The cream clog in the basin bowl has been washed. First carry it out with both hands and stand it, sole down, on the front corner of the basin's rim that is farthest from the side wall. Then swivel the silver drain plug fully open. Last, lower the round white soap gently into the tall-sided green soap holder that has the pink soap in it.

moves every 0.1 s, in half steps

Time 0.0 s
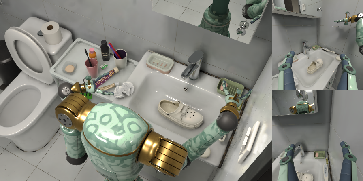C556 R592731412540516590592501460083t500451596i500549597e539775360 L472751431597507524524504403083t500550596i500451597e440780368

R499498498 L499498498
Rt500498499i500502499
Rt500491495i500509495
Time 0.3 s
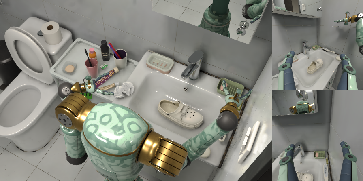C556 R592731412540516590592501460083t500449596i500550596e539775360 L472751431597507524524504403083t500550596i500451597e440780368

Rt500483489i500517489
Rt500480485i500521485
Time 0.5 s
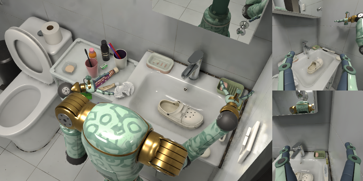C556 R592731412540516590592501460083t500439590i500560591e539775360 L472751431597507524524504403083t500550596i500451597e440780368

Rt500485487i500517486
Ri500510491
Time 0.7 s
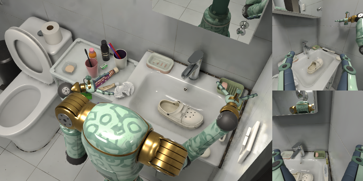C556 R592731412540516590592501460083t500429582i500571582e539775360 L472751431597507524524504403083t500550596i500451597e440780368

hold
hold
R499500498t500498498i500500499 Lt500499500i500501500
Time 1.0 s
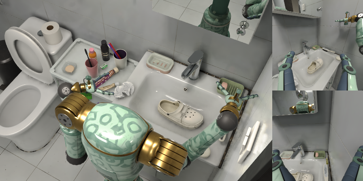C556 R592731412540516590592501460083t500430582i500573580e539775360 L472751431597507524524503403083t500550596i500451597e440780368

R497502502499496498500t500504504i500490508 L497492502499502503500t500490500i500512500
R494504509497492495500i500490508 L494484509497502509500t500488500
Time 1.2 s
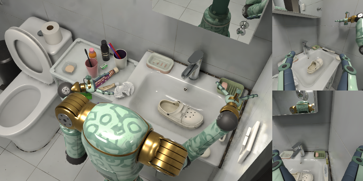C556 R592731412539516591592500460083t500429581i500572581e540775360 L472750431597508524523503403083t500549596i500452597e439780369

R492510520493488493500t500504503i500493505 L493476519495504518500t500489500i500511500
R490516528491484489500t500502501i500498500 L493468526494508523500t500492499i500510499
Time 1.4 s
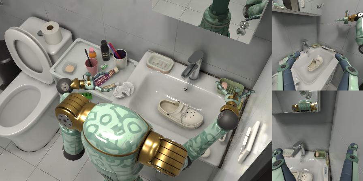C556 R591733415535518592594497465083t500433585i500562590e540775360 L471748434597515522521503402065t500538597i500462597e435779374

R490522538487478487500i500501498 L499464534493510529500t500494500i500511500
R487530545484474487500t500503502i500510491 L509466542491508533500t500495500i500511500
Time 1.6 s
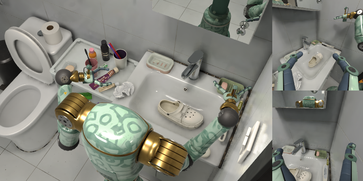C556 R590735419529521594596490473083t500433585i500561591e542774359 L471744437595525517517502402055t500534596i500468597e429778385

R485536549482472488500t500502502i500507494 L526480550490504536500t500495500i500512500
R484540552482472491500t500514509i500488507 L543496553492502534500t500494500i500505500
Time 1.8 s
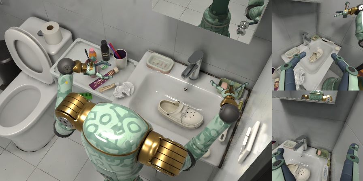C556 R588739425520526595597484484083t500435586i500565587e544774359 L473742443591539514515501401046t500531597i500474597e424773397

R484548552481472493500t500501501i500498500 L559516552492500532500t500493500i500505500e508470581
R483554550479472494500t500512506i500491505 L572532550495498528500t500492500i500504500e527478566
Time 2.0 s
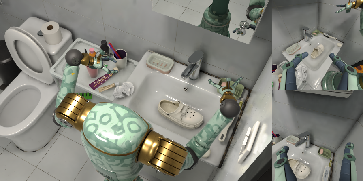C556 R586745431511532594598481495083t500442591i500557594e546773359 L479744449586550513515499401039t500527597i500477597e425770406

R481558547478472496500t500495496i500512490 L580542548497496524500t500495500e539486551
R480562542478474496500t500502501i500506495 L581550542497494521500t500490498i500516495e549492537
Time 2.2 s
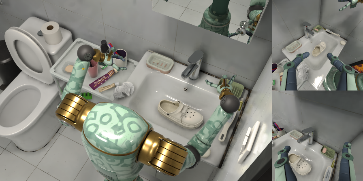C556 R584751436501540592598479508083t500444592i500556594e548772361 L488749455580558513517499401033t500523597i500480597e429768412

R480566538479474497500t500516506i500483506 L580556538497492517500t500497500i500501500e553500525
R479568533477474498500t500535509i500455510 L581560535499492513500t500487496i500517494e556502518
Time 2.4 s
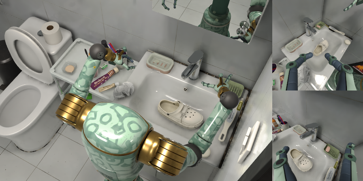C556 R582759441493547588596479519083t500445592i500557593e549771362 L497755460576564514519499402020t500518596i500487595e434768415

R479572526476476499500t500539505i500445504 L579564531501492512500t500502501i500493502e558504512
R481576518473476499500t500480491i500519488 L576568531499490510500t500503501
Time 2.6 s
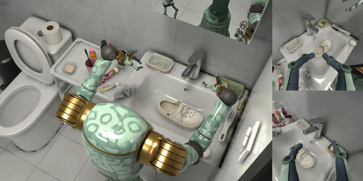C556 R579767444485555582594481529042t500471599i500524603e550769363 L506763463572567517522500403012t500514595i500491594e440769416

R481578511473478499500t500467490i500538486 L574572528498490508500
R483580504473480499500t500466489i500543487 L569576524498488508500i500495501
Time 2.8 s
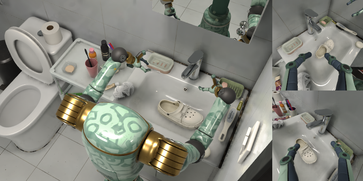C556 R577776445479564574591484539083t500449595i500543598e551768364 L514771467569570519526500403026t500519596i500482597e446769416

R488582496471480500500i500520490 L560582518500488507500
R489580488472480502500t500496497i500508495 L552584513499486506500e550506485
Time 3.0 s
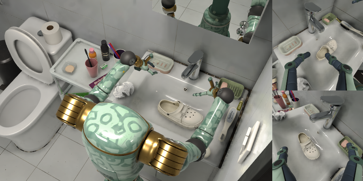C556 R576785445474571565587489547083t500438589i500560590e552767366 L521780469566572522530500405028t500520596i500481597e451769416

R491574482474484501500 L538580506499486503500e543506481
R495562482478488500500 L524572501499488503500e528506484
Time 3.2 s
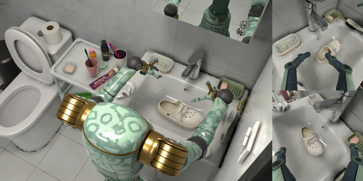C556 R575794443469577556584495554083t500437588i500563589e553766366 L526789471564573525536500407028t500520597i500481597e456770414

R496544483483492499500 L511554498498492501500e517504489
R497528488488494501500 L502534496500494500500
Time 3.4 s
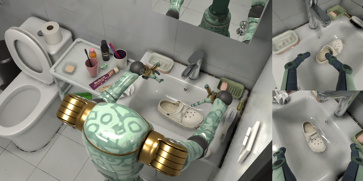C556 R575800442467581549582499557083t500437588i500563588e554765367 L527795470563573526538500408028t500520597i500481597e458771412

L498516497
hold
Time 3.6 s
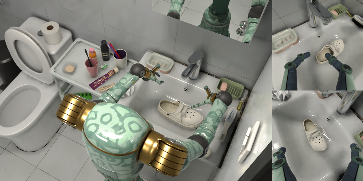C556 R575801441466582547581500558083t500437588i500563588e554765368 L527798470562573527540500408028t500520597i500481597e458771411

R499498498
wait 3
R496498498 L498496497
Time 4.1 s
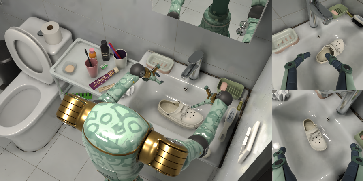C556 R575801441466582547581500558083t500437588i500563588e554765368 L527798470562573527540501408028t500520597i500481597e458771411

R495496496
L498496497
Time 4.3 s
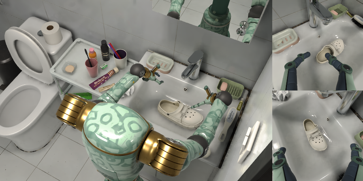C556 R574801441466582547581500558083t500437588i500563588e554765367 L527798470562573528540501408028t500520597i500481597e458771411

hold
hold
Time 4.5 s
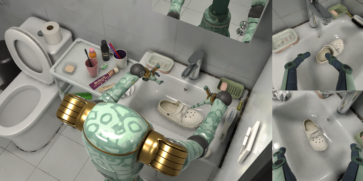C556 R574801441466582547581500558083t500437588i500563588e554765367 L527797470562573527540501408028t500520597i500481597e458771411

hold
R499500498 L497502499
R499510498e500510507 L497510499e485502520
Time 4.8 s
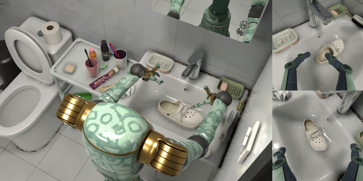C556 R574801441466582547581500558083t500437588i500563588e554765367 L527798470562573527540501408028t500520597i500481597e458771411

R497524499e501524504 L499522498e473512532
R497534499e502536503 L499534498e473522532
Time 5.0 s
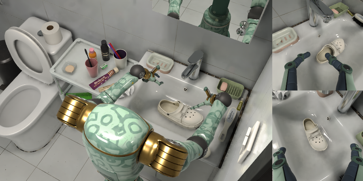C556 R574804441466582547581500558083t500437588i500563588e554768368 L527800470562573528540501408028t500520597i500481597e454772414

R499542498e502540503 L499544498e480526528
R498550497e501542504 L499550498e485528524
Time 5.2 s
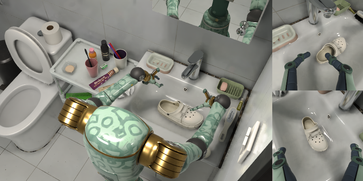C556 R574809441466582547581500558083t500437588i500563588e554773368 L527805470562573528540501408028t500520597i500481597e452775417

R498548497e501540504 L498548497e489530519
R499542498e501540504 L498542497e492530517
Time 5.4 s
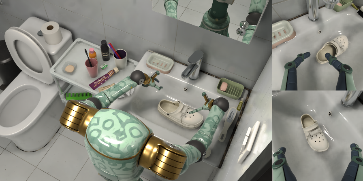C556 R574815441466582547581500558083t500437588i500563588e554777367 L527811470562573528540501408028t500520597i500481597e450779419

R499536498e503540505 L499536498e496532515
R499536498e502540503 L499536498e497532514
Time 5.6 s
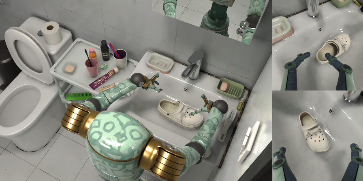C556 R574819441466582547581500558083t500437588i500563588e554782368 L527816470562573528540501408028t500520597i500481597e449783421

R498538497e502540503 L499538498e497532514
R498538497e502540503 L499538498e496532512
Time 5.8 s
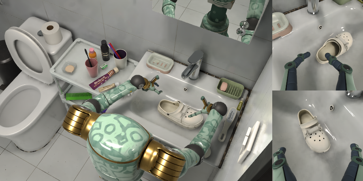C556 R574823441466582547581500558083t500437588i500563588e554787367 L527819470562573528540501408028t500520597i500481597e448786422

R499538498e503540505 L498538497e496532512
R499538498e503540505 L499536498e496532512
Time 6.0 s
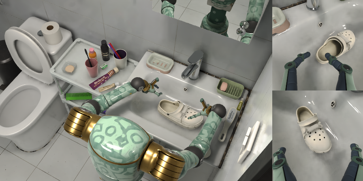C556 R574827441466582547581500558083t500437588i500563588e554791367 L527823470562573528540501408028t500520597i500481597e447790423

R499538498e502540503 L499538498e497532514
R499536498e502540503 L501538497e497532514
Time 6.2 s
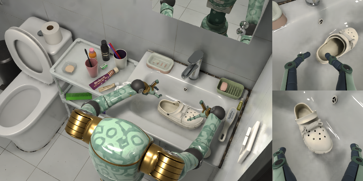C556 R574832441466582547581500558083t500437588i500563588e554796367 L527828470562573528540501408028t500520597i500481597e447793424

R499536498e502540503 L499536498e497532514
R499534498e504540502 L499534498e497532514
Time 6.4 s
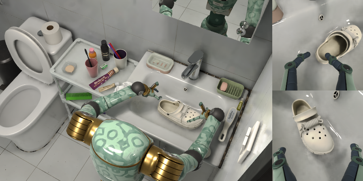C556 R574837441467582547581500558083t500437588i500563588e554801367 L527833470562573528540501408028t500520597i500481597e446797426

R499528498e504540502 L499528498e494530516
R499516498e504532502 L499516498e494518516
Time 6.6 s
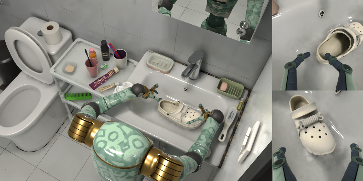C556 R574840441467582547581500558083t500437588i500563588e555806367 L527837470562573528540501408028t500520597i500481597e445800427

Le498504511
hold
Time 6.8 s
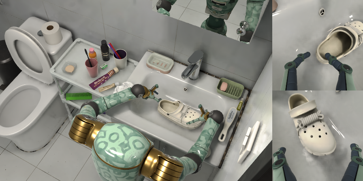C556 R574841441467582547581500558083t500437588i500563588e555808367 L527837470562573528540501408028t500520597i500481597e444801429

hold
hold
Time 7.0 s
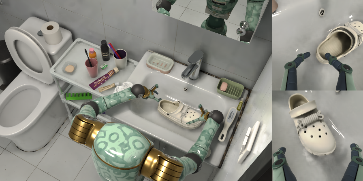C556 R574841441467582547581500558083t500437588i500563588e555807367 L527837470562573528540501408028t500520597i500481597e444801429

hold
L499498498 E500496
E500477
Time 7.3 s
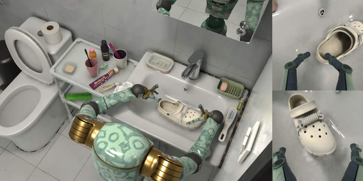C556 R574841441466582547581500558083t500437588i500563588e555807367 L527837470562573528540501408028t500520597i500481597e444801428

E500451
E500430
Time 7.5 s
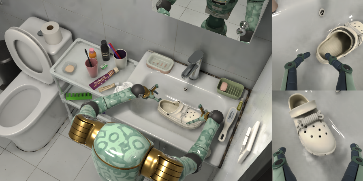C556 R574841441466582547581500558083t500437588i500563588e555807367 L527837470562573528540501408028t500520597i500481597e444801429

E501429
E501449
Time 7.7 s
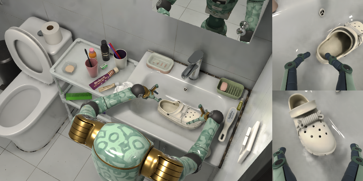C556 R574841441466582547581500558083t500437588i500563588e555807367 L527837470562573528540501408028t500520597i500481597e444801429

hold
hold
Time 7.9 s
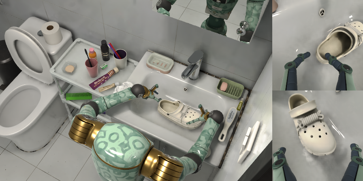C556 R574841441466582547581500558083t500437588i500563588e555807367 L527837470562573528540501408028t500520597i500481597e444801429

hold
hold
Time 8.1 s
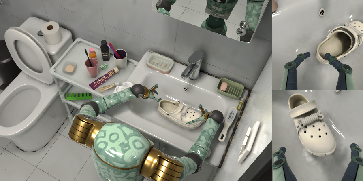C556 R574841441466582547581500558083t500437588i500563588e555807367 L527837470562573528540501408028t500520597i500481597e444801429

hold
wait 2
Le508510490
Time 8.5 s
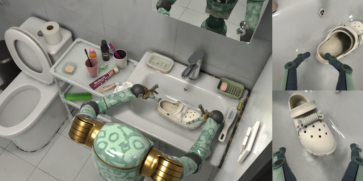C556 R574841441466582547581500558083t500437588i500563588e555807367 L527837470562573528540501408028t500520597i500481597e444801429

Le516524477
Le522528471
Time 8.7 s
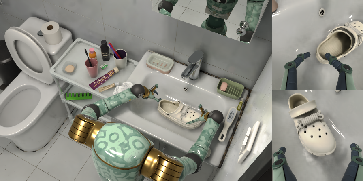C556 R574841441466582547581500558083t500437588i500563588e555807367 L527837470562573528540501408028t500520597i500481597e445803426

Le525526469
Le523522473
